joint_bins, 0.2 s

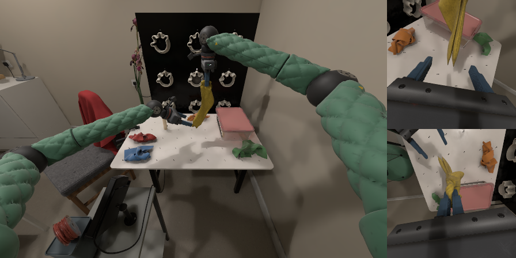R joints 97 22 -80 76 -88 104 -43, 907 -39 382, 0 -1 -100, 99 14 0, 6. L joints 65 46 -69 104 88 -41 163, 849 68 180, 35 -76 -55, -91 -42 0, 85. Torso joints 644. Base. Head 2 36. Camera 153 5 637, 80 3 -60, 4 -100 0

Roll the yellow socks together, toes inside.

128 128 128 128 128 128 128 16 128 128 128 128 128 128 128 197 128 128 128 128 128 128
